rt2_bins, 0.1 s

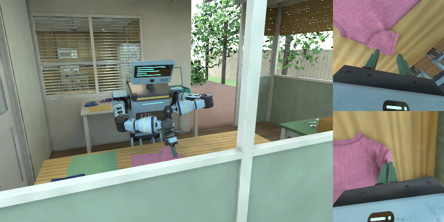R 625 3 898, 31 13 -94, 95 -4 31, 4. L 327 48 907, 6 -13 -99, -90 -43 0, 49. Base. Camera 1818 -474 1547, -91 32 -26, 34 94 -2

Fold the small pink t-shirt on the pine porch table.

0 123 129 129 128 128 132 249 128 128 128 128 128 128 142 128 128 128
